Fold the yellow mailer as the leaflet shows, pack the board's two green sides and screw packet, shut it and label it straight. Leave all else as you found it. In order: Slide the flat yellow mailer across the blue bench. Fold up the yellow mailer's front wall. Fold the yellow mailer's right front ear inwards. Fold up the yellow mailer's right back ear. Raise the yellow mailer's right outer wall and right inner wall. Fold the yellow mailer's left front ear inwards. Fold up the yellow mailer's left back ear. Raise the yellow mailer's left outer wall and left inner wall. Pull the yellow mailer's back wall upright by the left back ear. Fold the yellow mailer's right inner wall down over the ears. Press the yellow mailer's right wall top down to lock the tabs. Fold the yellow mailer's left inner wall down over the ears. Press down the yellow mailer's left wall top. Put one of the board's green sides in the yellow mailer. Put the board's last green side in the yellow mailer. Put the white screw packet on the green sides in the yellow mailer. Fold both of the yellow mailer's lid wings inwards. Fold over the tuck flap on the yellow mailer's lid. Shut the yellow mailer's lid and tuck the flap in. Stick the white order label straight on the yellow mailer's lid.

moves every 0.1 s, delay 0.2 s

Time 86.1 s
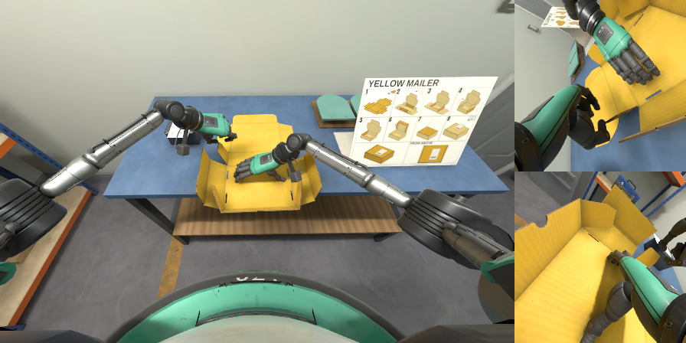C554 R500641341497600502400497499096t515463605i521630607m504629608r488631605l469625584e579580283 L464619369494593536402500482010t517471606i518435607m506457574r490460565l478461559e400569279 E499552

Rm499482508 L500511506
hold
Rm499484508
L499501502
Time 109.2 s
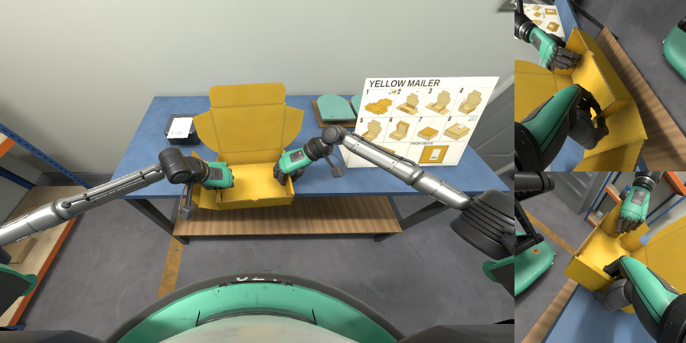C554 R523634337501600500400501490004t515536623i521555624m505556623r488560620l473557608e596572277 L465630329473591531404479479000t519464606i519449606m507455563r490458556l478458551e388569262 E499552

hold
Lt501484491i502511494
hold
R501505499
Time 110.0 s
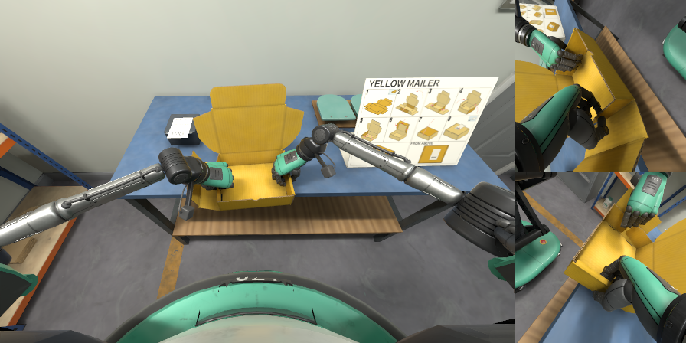C554 R523635337512599502401512491004t515535623i521554624m505555623r488559620l472557608e594571280 L465630329473591531404479479000t519464606i520449607m507455563r490458556l478458551e388569262 E499552

R501496500t500499500i500501500m500501500r500502500l500502500 L499499500t500501500
R501495500500500502500t500499500i500502500m500502500r500504500l500503500 L500496499t500502500i500497500
R501489499500500502500t500498500i500502500m500503500r500504500l500503500 L501486498t500502500i500497500
R501480500500501504500t500494500i500508500m500507500r500507501l500508500 L501474496500501500500t500506500i499492500m500501502r500501502l500501501
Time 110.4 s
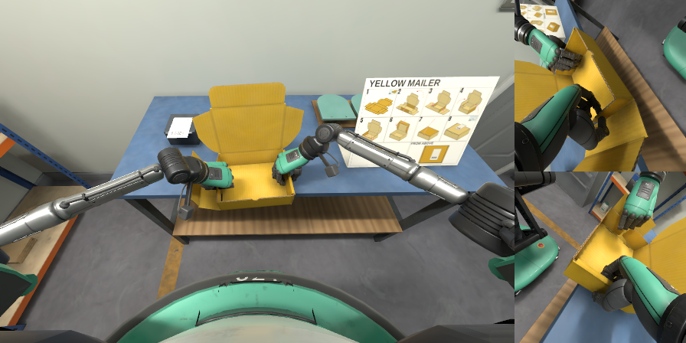C555 R523634337507600501401507491009t515533624i521556624m505556624r488560620l472559608e596570279 L465630329474591531404479479000t519466607i520448607m507455563r490458556l478458551e388569262 E499552

R502472500500501505500t500493500i500509501m500508501l500509501 L501469495t499504501i499492501m500501506r500501504l500501504
R504469501499501506500t500495500i500508501m500507501 L502471496t498502500i498494501l500501503
R506468504499501506500m500505502 L501483498t499498500i499497501m500500506r500501506l501501505
R508472509499501505500t500500501 L500494499t499497499m499500506
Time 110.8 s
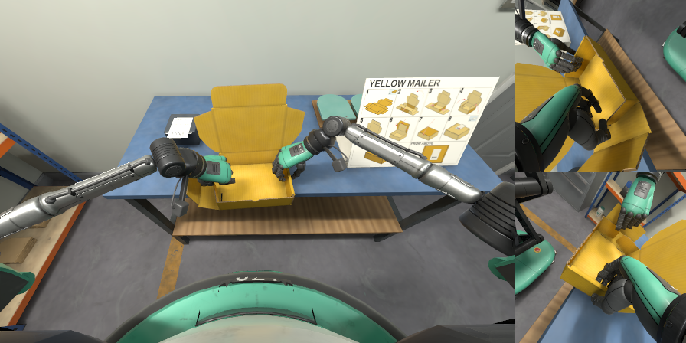C555 R523625336501600501400501492022t515527624i521564625m505563624r488567621l473567609e598568278 L465620327474591531404480480007t519471607i519440607m507456566r490459559l478459553e386566262 E499552

R510485518500501503500i500501501l500501500 Lr500501505l500500503
R510497522 Lm500500504r500500502l500500502
R506502515i500501500 Lm500500502r500500502
hold
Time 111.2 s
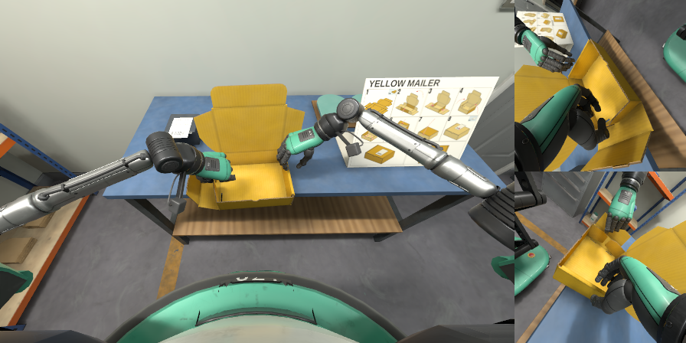C554 R527616342495600500400495493026t515526625i521567626m505567626r488567621l473569609e600566278 L466617327474591531404479480006t518468606i518438608m506456573r490460564l478460557e386565263 E499552

R501500500500500500500 Ll501500501
hold
R500501500
R499506501500499500500 Ll500501501
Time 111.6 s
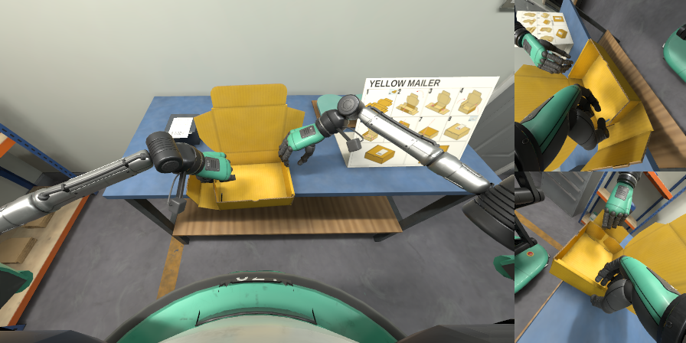C555 R528616344495600500400495493026t515526625i521567625m505567626r488567621l473570609e599566279 L466617327474591531404479480005t518468606i518438608m506457574r490460566l478460559e386565263 E499552

R499511502500498500500
R499512501
R499510501
R501513500m499502501
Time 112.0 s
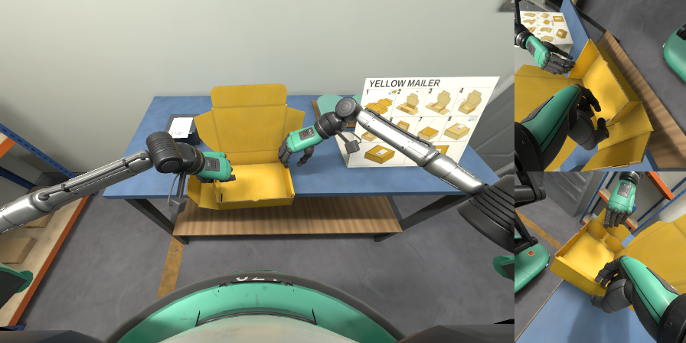C555 R527619345494600500401494491026t515526625i521567625m505566625r488567621l473570609e598567280 L466617327474591531404479480005t518468606i518438608m506457574r490460566l478461560e386565263 E499552

R502515500m499504502
hold
Ri499500500m499507505
Rm499509507
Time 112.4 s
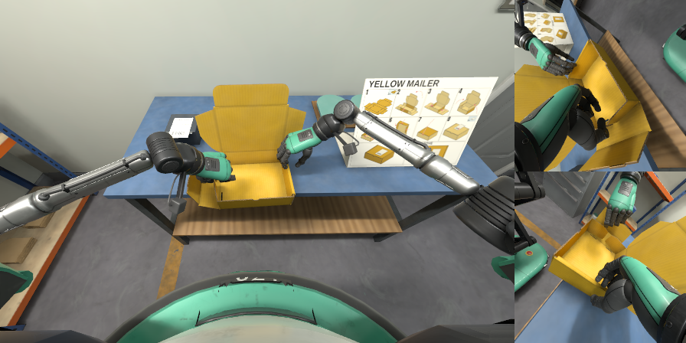C554 R527620345493600501401493491024t515526625i521567625m504562621r488567621l473570609e597568281 L466617327474591531404480480005t518468606i518438608m506457574r490460566l478461560e386565264 E499552

Rm499510507
R503513501m498511508
R503514501m498512508
R504516501
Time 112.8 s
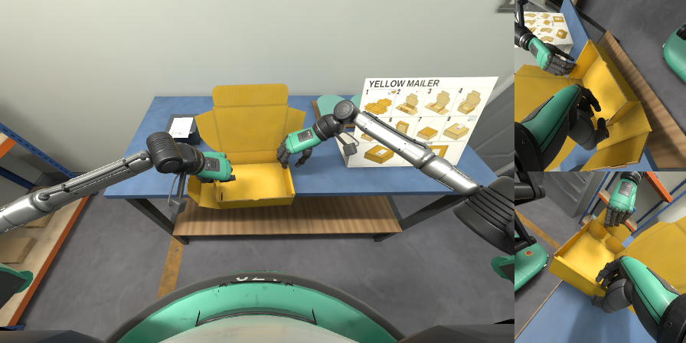C554 R527620345493600501401493491024t515526625i520568625m504563621r488567621l473570609e597568281 L466617327474591531404480480005t518468606i518438608m506457574r490460566l478461560e386565264 E499552

R504516501m498514509
Ri501500500m498515509
Rm499516509
hold
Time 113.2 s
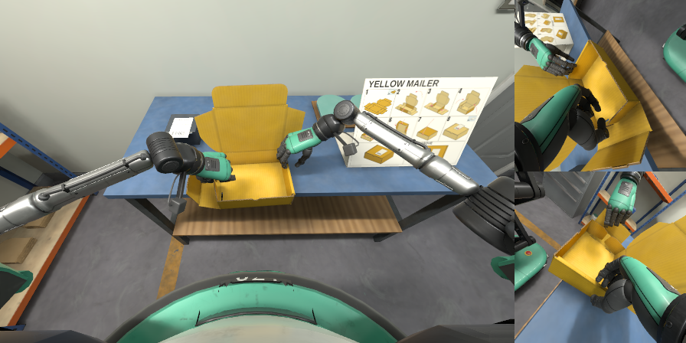C554 R526620346493600501401493491024t515526625i520568625m504563622r488567621l473570609e597568281 L466617327474591531404480480005t518468606i518438608m506457574r490460566l478461560e386565264 E499552

Rm499517509
hold
R503512500t500506500i500496500m499505506r500497500l500495500 L498495503498500499500
R503499500i500495500m500500503r500496500e503495502 L491482504495501494500
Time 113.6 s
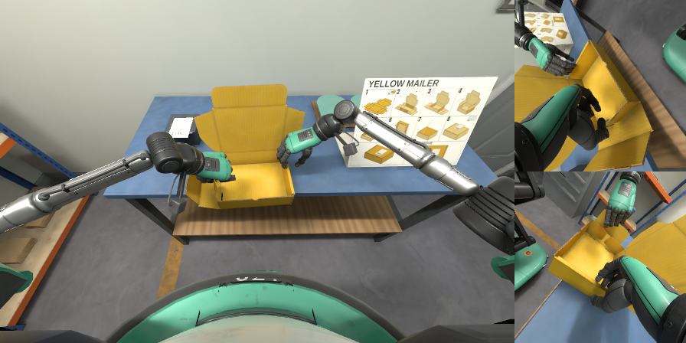C554 R526620346492600501401493491024t515526625i521568625m504563622r488567621l473570609e597568281 L466617327474591531404480480005t518468606i518438608m506457574r490460566l478461560e386565264 E499552

R498489499498501498500t500506500i500495500m500498502l500495500 L484470505492502490500
R485482497499501501500t500506500i500495500m500496501r500496500l500494500 L478467506490502488500
R470481493501501504500t500505500i500495500m500494500r500496500l500494500 L474470505489502487500
R458489489502502506500t500506500i500495500m500494500r500496500l500494500 L472479505490502487500
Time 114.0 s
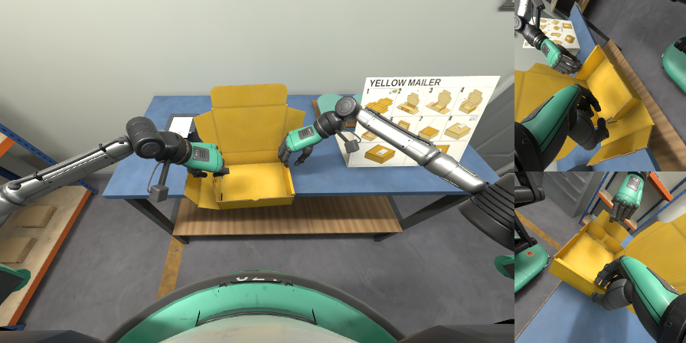C555 R527618344494600500401494492017t515532625i521563625m504564626r488564621l473565609e598566280 L462610327481595526403485482005t518468606i518438608m506457574r490460566l478461560e382561261 E499552

R451497488502502507500t500506500i500494500m500494500r500496500l500494500 L473487506491502488500
R448502489502502508500t500506500i500495500m500494500r500496500l500494500 L475493508491502489500
R455511492502502507500t500505500i500494500m500494500r500496500l500495500 L476496508492502490500
R470529494501501505500t500503499m500498499r500495500e485515498 L476497508493502490500
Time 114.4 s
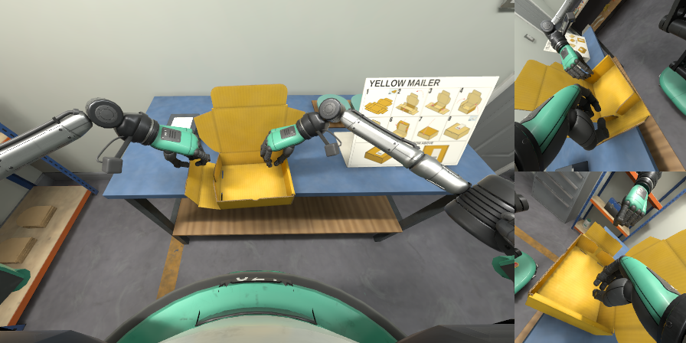C554 R508613341485599502401485494002t515539625i521557626m504556626r488559621l473557610e594569282 L451601329501599512401502487005t518468606i518438608m506457574r490460566l478461560e377554257 E499552

R485543496501501503500t501512496i499494498m500497498r500494500e487515496 L479498505494501492500
R495547498t503523490i499488495m500494497 L489498503
R499540499t504529486i498485493m501492496 L497499501498500499500
R501528500t503519492i499490495m500495498
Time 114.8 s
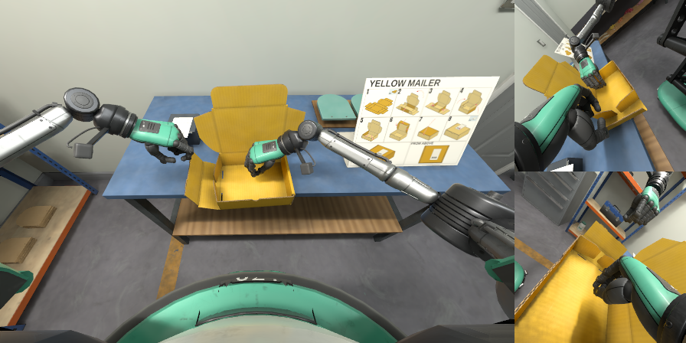C555 R497626338479598504402479495000t515544624i521553626m504552625r488553621l473553610e588575281 L443600331514599502402514488005t518468606i518438608m506457574r490460566l478461560e377553255 E499552

R501519500t501508497i499495498m500498499
R500515501t501499500i501498499m499500500
R500516500t500501499i500496499m500499500
R500516499t501512494i499489496m501495498
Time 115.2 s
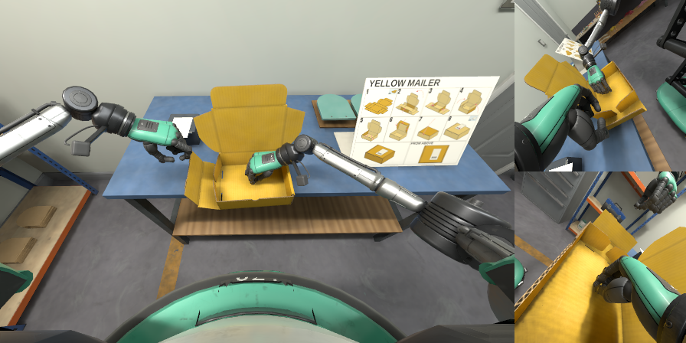C554 R497636339479598505402479495000t515548623i521555626m504551625r488551621l473553610e584579279 L442599331514599501402514488005t518468606i518438608m506457574r490460566l478461560e377553256 E499552

R500516499t503523487i498483492m501492496
Rt504526486i498481492
Rm501493496 L500501502
Rt505525487
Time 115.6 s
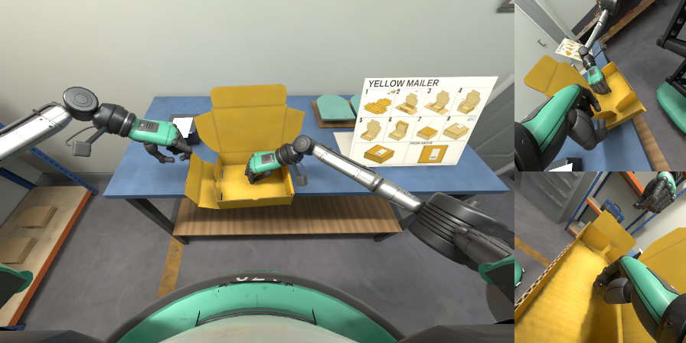C554 R496636339477597505403478495000t514549622i521553625m504550625r488551621l473553610e583580280 L442599332514599502402514488005t518468606i518438608m506457574r490460566l478461560e377553257 E499552

hold
L501501502
hold
L500501503
hold
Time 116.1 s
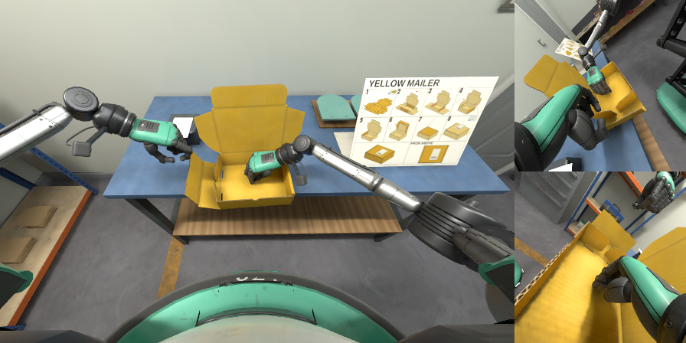C554 R496636340477597505403477496000t514551622i523552625m504551625r488551621l473553610e583580280 L443599332514599502402514488005t518468606i518438608m506457574r490460566l478461560e377554257 E499552

Rt504519491i497487494m500494497
Rt502510495i498492497m500496498
Rt501501499i498497499m500499500 Lt500502503i499497504m500500502r500500501
Rt500496500i499500500m500501500 Lt500512513i498486514m499500515r500502510l501501503
Lt501529518i498470517m498483538r499493535l502502519
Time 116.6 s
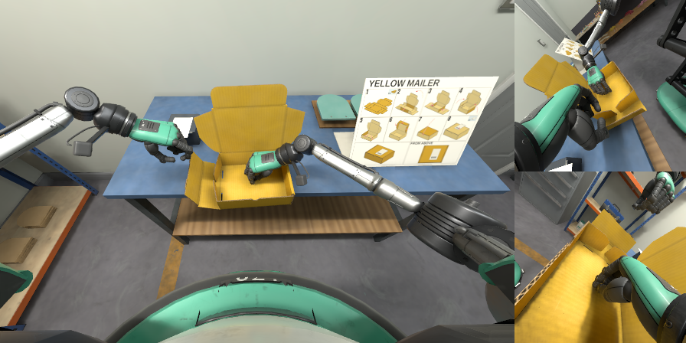C554 R496636340477597505403477496000t514550622i523553625m503551625r488551621l473553610e583580280 L443600332514599502402514488005t518468606i518438608m506457574r490460566l478461560e377554257 E499552

Rt500497500 Lt499536514i502462511m498452547r496461553l498482543
Lt498530506i502471503m499440535r498437544l493447543
Lt498518500i504486499r499440521l490437524
Ri500500501m500500501 Lt498509498i503496499m500477501r501467503l493451501
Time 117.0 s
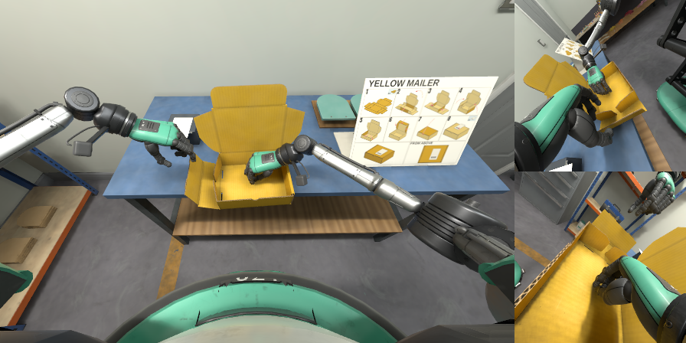C554 R496636340477597505403477495000t514547622i523553625m503552625r488551621l473553610e583580280 L443600332514599502402514488052t518493624i516409626m504443611r489454601l480463580e377554257 E499552

Lm500492499r500487499l500480494
Ri500501501 Lr500496499l502494497
Rt501509496i500496498m500498499 Ll502497499
Rt503520491i499489495m500494497 Ll500499500
